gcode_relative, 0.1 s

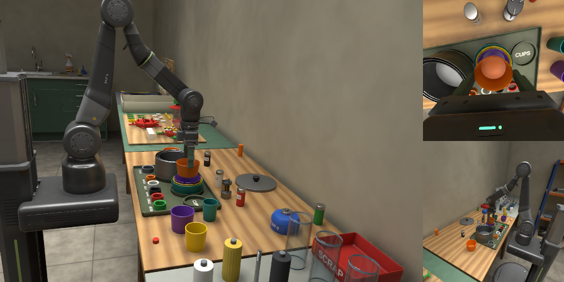R 424 -50 129, 0 0 -100, -9 -100 0, 87. Base. Camera 142 -1135 533, 31 91 -28, 95 -30 6

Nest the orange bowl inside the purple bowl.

G91 G1 X0.1 Y0.0 Z-8.1 A0.0 B0.0 C0.0 S83.2
